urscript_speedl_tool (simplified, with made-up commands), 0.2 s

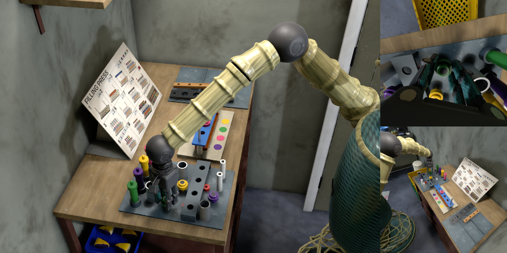R -116 1085 874, 0 100 0, -77 1 64, 35. Camera 1140, -2 66 75, 100 3 0

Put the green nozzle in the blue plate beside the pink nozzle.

speedl(in_tool([-0.046, 0.015, -0.146, 0.00, 0.00, -0.04]), a=5)
rq_move(186)
